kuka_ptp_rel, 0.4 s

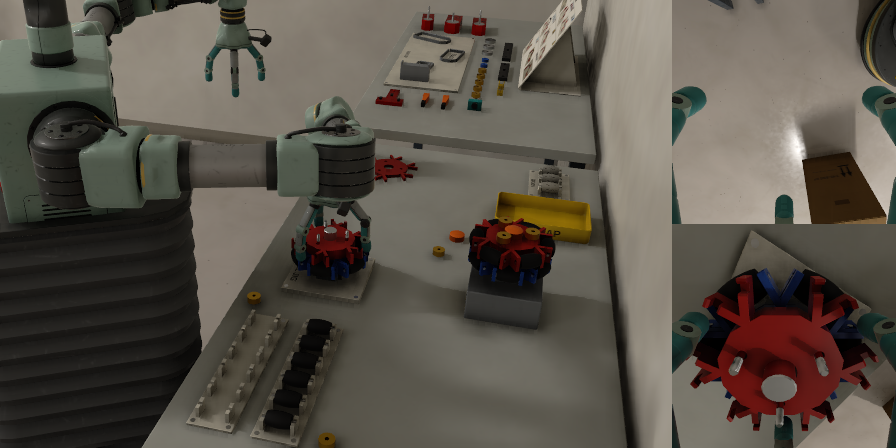R joints 92 19 -101 102 -119 94 85, 463 -33 903, 0 1 -100, -87 50 0, 127, tips 0 -72 147, 61 35 147, -62 35 147. L joints 111 82 -105 82 -128 118 -140, 397 609 999, 0 0 -100, -16 -99 0, 133, tips 0 75 147, 64 -37 147, -65 -37 146. Torso joints 363. Base. Camera 118 -1229 1651, 25 83 -50, 96 -27 2

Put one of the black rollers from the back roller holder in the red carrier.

R: PTP_REL {A1 0.60, A2 0.07, A3 0.26, A4 0.12, A5 0.46, A6 0.43, A7 -0.25}
R: GRIP(116.0)
R: SET_thumb({thumb_x 0.0, thumb_y 10.8, thumb_z 0.1})
R: SET_index({index_x -7.3, index_y -4.3, index_z 0.1})
R: SET_middle({middle_x 7.6, middle_y -4.4, middle_z 0.2})
L: GRIP(133.5)
